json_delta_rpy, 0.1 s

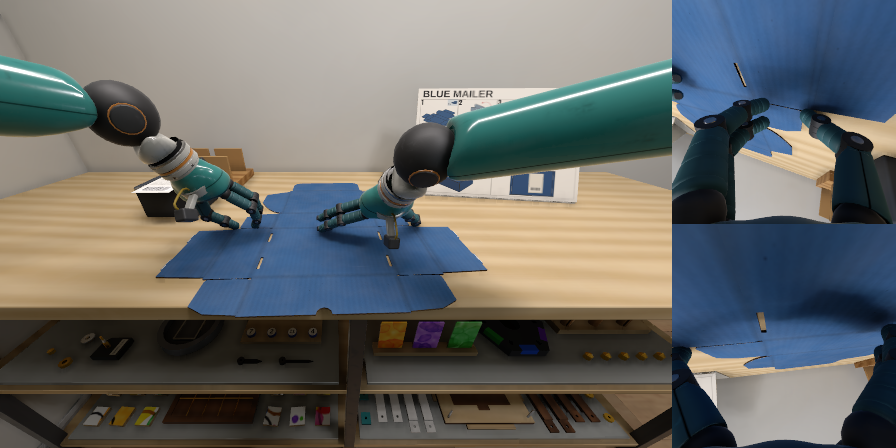R 614 -69 6, 63 16 -76, -14 99 9, 126, tips 0 -102 125, 12 101 130, -12 101 130. L 598 187 26, 42 -30 -86, 8 95 -30, 33, tips 0 27 146, 12 -24 146, -12 -24 146. Base. Head 0 30. Camera 198 0 247, 87 0 -50, 0 -100 0

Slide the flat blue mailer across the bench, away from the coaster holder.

{"right": {"position": {"x": -12.9, "y": -1.2, "z": 0.2}, "rotation": {"roll": 0.0, "pitch": 0.1, "yaw": -0.5}}, "left": {"position": {"x": -9.9, "y": -0.1, "z": -0.1}, "grip": 0.29}}
